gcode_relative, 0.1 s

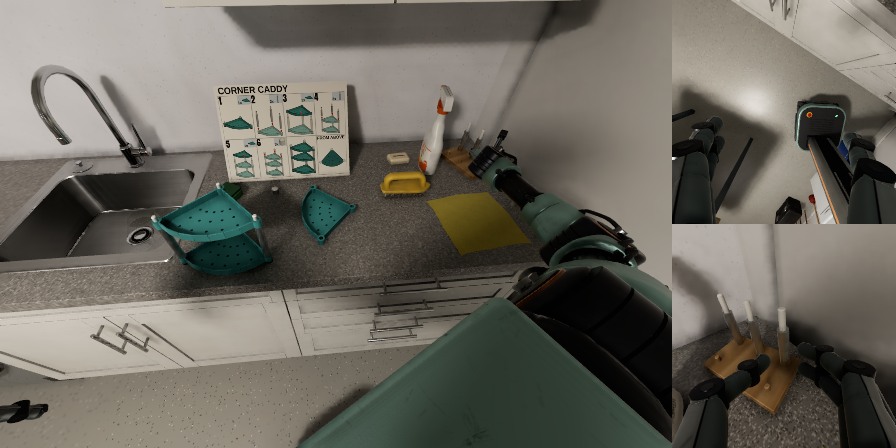R 486 -863 98, 39 -83 -41, -90 -43 0, 29, tips 0 -24 146, 12 23 147, -12 23 147. L 379 351 160, 0 0 -100, 0 -100 0, 126, tips 0 75 145, 12 -74 147, -12 -74 147. Base. Head -32 48. Camera 119 -43 594, 57 -35 -74, -53 -85 0

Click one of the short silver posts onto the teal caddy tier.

T1 G91 G1 X1.3 Y-3.8 Z-1.5 A0.0 B0.0 C0.0 S29.0
